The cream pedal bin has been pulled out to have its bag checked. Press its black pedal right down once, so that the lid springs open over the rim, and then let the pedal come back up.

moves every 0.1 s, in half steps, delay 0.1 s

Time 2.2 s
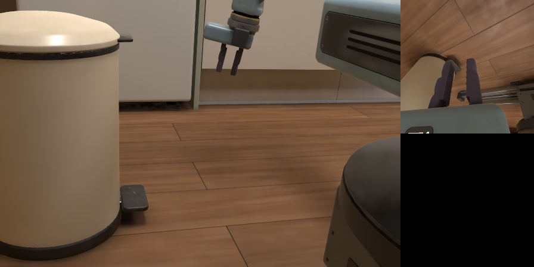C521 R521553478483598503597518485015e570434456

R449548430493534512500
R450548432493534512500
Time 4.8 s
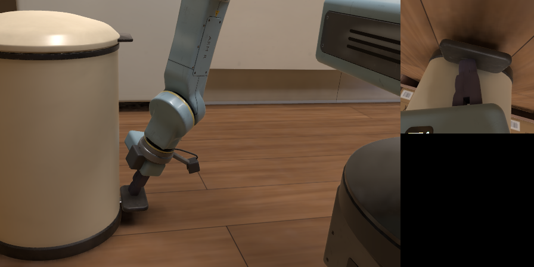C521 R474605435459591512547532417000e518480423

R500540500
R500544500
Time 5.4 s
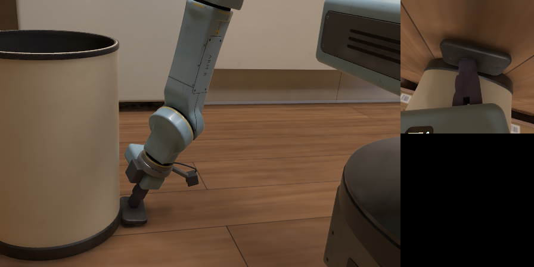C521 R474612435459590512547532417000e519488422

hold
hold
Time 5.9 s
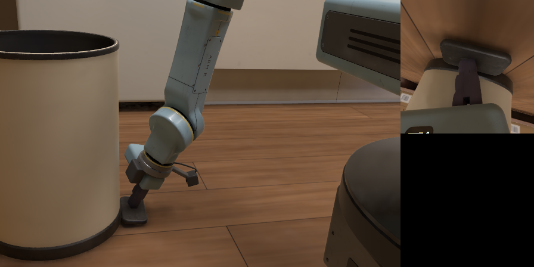C521 R474612435459590512547532417000e519488422

R502480501
R502468501
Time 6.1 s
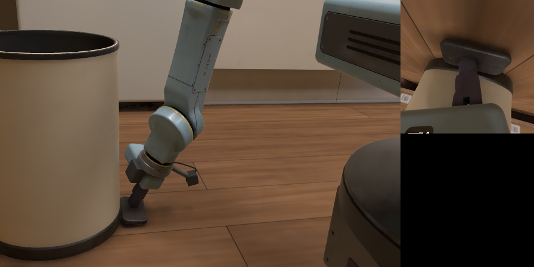C521 R474611435459591512547531417000e519487422

R500464500
R500462500500500500524
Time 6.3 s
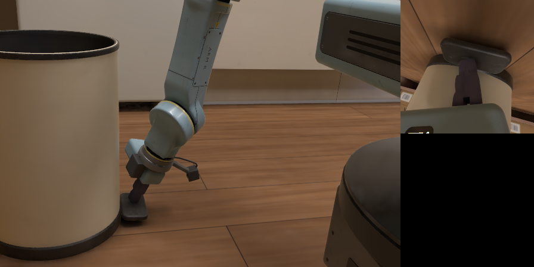C521 R474608435459591512547532417000e518484423

R504454502
R510444503500500500540
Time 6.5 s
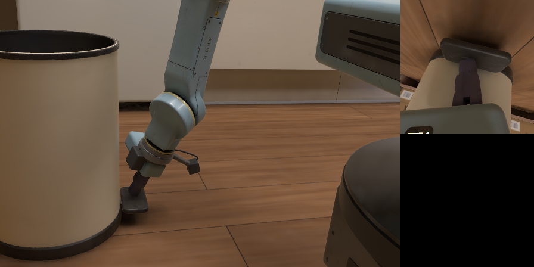C521 R474604435459591512547532417000e517480423

R524436506500500500540
R537430511500500500540
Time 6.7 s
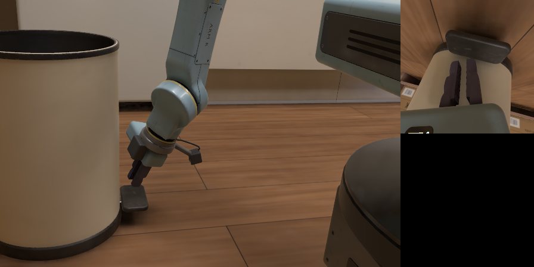C521 R475598435459591512547532417017e517473424

R553434515498500499540
R562442515498500499527
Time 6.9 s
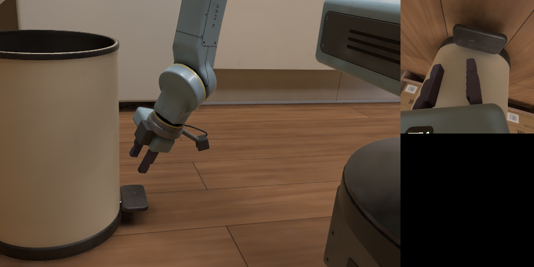C521 R479590436459590512546532417045e518465427

R560456516
R545470513
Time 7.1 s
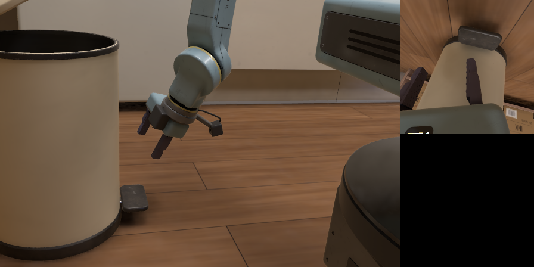C521 R486584438459591512546531417072e522457431

R528484508
hold
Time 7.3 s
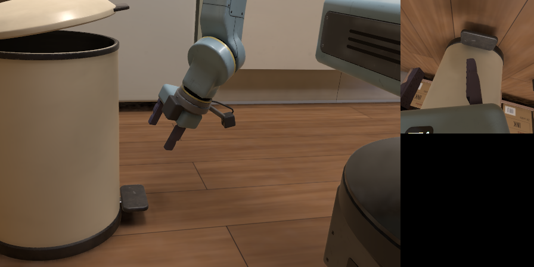C521 R491580439459591512546531417072e525453434

hold
hold
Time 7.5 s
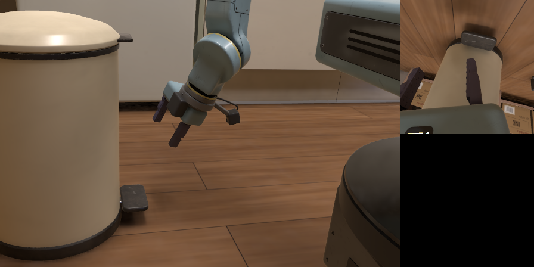C521 R492579439459591511546531417072e525453434

hold
hold
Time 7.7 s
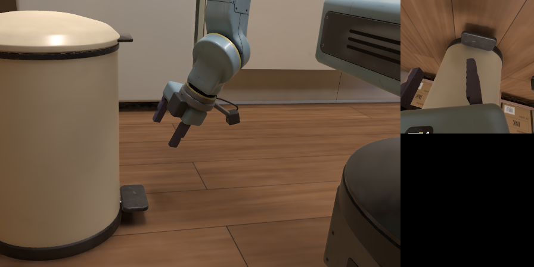C521 R492579439459591511546531417072e525453434

hold
hold
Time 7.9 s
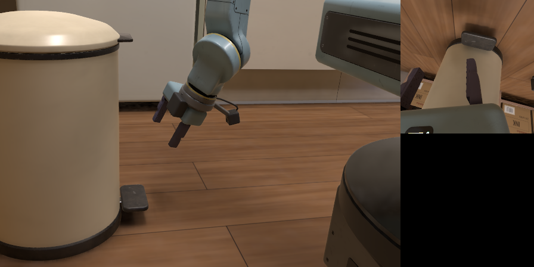C521 R492579439459591511546531417072e525453434

hold
hold
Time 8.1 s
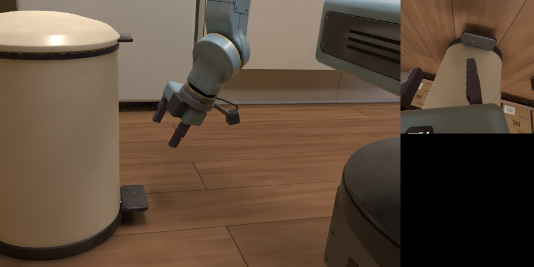C521 R492579439459591511546531417072e525453434

done
